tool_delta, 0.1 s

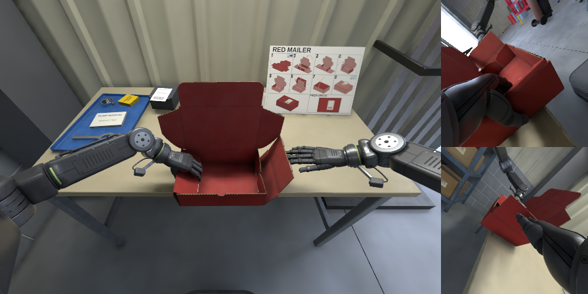R 267 473 329, -33 94 9, -92 -34 21, 24, tips 46 88 62, 22 120 82, 3 128 88, -15 122 82, -33 103 72. L -112 524 342, 11 99 0, -99 11 5, 51, tips 14 -12 105, 17 -79 104, 3 -73 105, -11 -77 102, -24 -78 91. Base. Head 0 47. Camera 1337, 0 73 68, 100 0 0

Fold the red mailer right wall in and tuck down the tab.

R499501500500500500499t499500500i501501500m500502497r500500500l500500501 L500501505499501501485t497481498i501522500m501507500r501505500l500501500 B500500500 E499500
